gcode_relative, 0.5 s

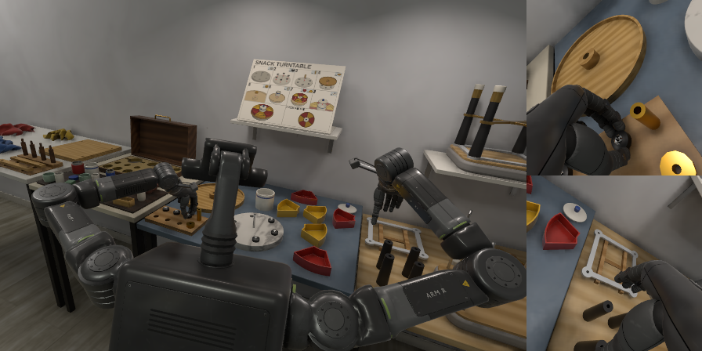R 539 -388 194, 0 0 -100, 92 -39 0, 96, tips 15 -12 123, 21 106 124, 4 106 125, -13 107 122, -28 104 102. L 613 286 31, 0 -1 -100, -98 18 0, 19, tips 15 -27 125, 23 -61 125, 7 -61 125, -9 -40 62, -21 -39 56. Base. Camera -282 -138 594, 92 14 -37, 18 -98 8

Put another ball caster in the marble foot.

T2 G91 G1 X9.7 Y-10.0 Z37.8 A0.2 B-0.2 C0.0 S4.0
T2 M100 (ring) -0.4 -0.4 -2.8
T2 M100 (little) -0.2 -0.4 -2.7
